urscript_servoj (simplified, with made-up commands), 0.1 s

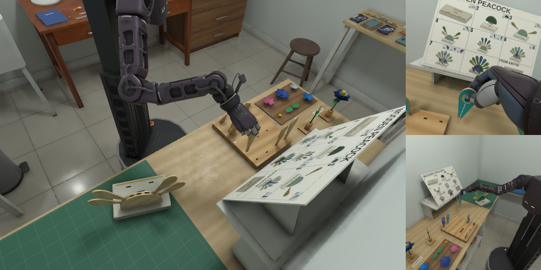R joints 5 48 8 104 21 -65 71, 514 -442 216, 48 14 -87, 54 -82 16, 0, tips 13 33 103, 20 43 104, 5 43 105, -8 34 50, -18 33 45. Torso joints 791. Base. Camera 370 -958 791, -2 63 -78, 99 13 8
servoj([0.0908, 0.8378, 0.1450, 1.8195, 0.3635, -1.1397, 1.2319])
rq_move(255)
set_thumb([0.013, 0.033, 0.103])
set_index([0.020, 0.043, 0.104])
set_middle([0.005, 0.043, 0.105])
set_ring([-0.008, 0.034, 0.050])
set_little([-0.018, 0.033, 0.045])
set_torso([0.791])
set_base([0.000, 0.000, 0.0000])

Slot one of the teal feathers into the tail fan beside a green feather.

servoj([-0.1427, 0.8792, 0.3868, 1.9284, 0.4636, -1.1295, 1.2307])
set_thumb([0.020, 0.069, 0.077])
set_index([0.015, 0.024, 0.093])
set_middle([0.003, 0.022, 0.090])
set_ring([-0.008, 0.034, 0.049])
set_little([-0.017, 0.033, 0.044])
set_base([0.000, 0.000, 0.0004])
